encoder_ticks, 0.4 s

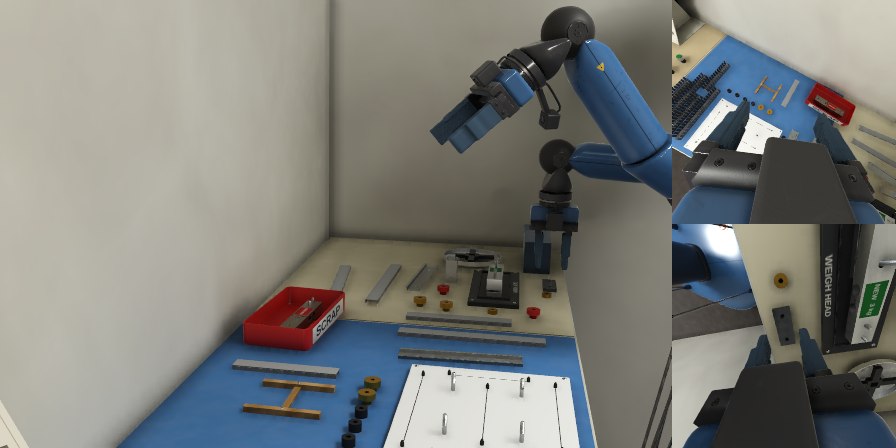R joints -15 -11 106 0 -95 -81, 358 -143 56, 0 0 -100, 99 10 0, 43. L joints 26 2 140 0 -93 0, 480 409 372, 68 33 -66, 44 -90 0, 94. Torso joints 839. Base. Camera 266 1574 497, 31 -93 -21, -95 -32 0
1881,1924,3249,2048,970,1123,43,2341,2074,3636,2047,988,2048,94,839,0,0,2048

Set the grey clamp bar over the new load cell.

1883,1928,3210,2048,1006,1121,43,2340,2074,3636,2045,988,2049,94,839,0,0,2048
